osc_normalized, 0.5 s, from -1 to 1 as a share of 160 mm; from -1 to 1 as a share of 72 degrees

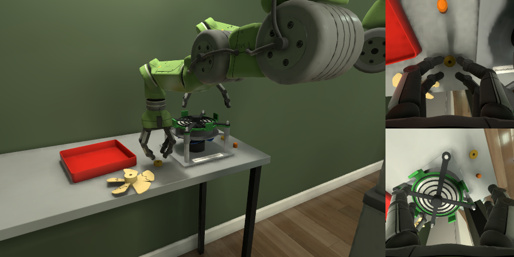R 539 -30 995, 0 0 -100, -55 -83 0, 126, tips 18 -81 142, 18 81 142, -18 82 142, -18 -81 143. L 497 196 868, 0 0 -100, -24 -97 0, 24, tips 18 20 146, 18 -20 146, -18 -20 146, -18 20 146. Base. Camera -171 519 1205, 78 -54 -32, -56 -83 2

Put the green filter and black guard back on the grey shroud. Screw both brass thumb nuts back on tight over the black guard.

[0.030, -0.196, 0.010, 0.003, 0.002, 0.152, -0.81, 0.000, 0.057, 0.009, 0.000, -0.112, 0.008, 0.000, -0.102, 0.008, 0.000, 0.110, 0.008, -0.001, 0.005, -0.011, 0.000, 0.000, 0.000, 0.63, 0.000, 0.000, 0.000, 0.000, 0.000, 0.000, 0.000, 0.000, 0.000, 0.000, 0.000, 0.000, 0.000, 0.000, 0.000]
